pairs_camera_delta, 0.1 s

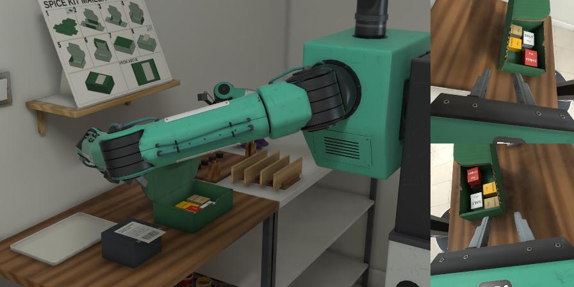R -37 17 2128, -33 86 -38, -84 -8 53, 44. L -224 107 1848, 43 49 76, 84 10 -54, 44. Base. Camera 1652, 1 -95 -31

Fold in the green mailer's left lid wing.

R: position x=-15 y=+7 z=-24 rotation rx=+0.0 ry=+0.1 rz=+0.1 | L: position x=+15 y=-8 z=+23 rotation rx=-0.1 ry=-0.4 rz=+0.2 | base forward=+0 left=+0 turn_left=+0.0
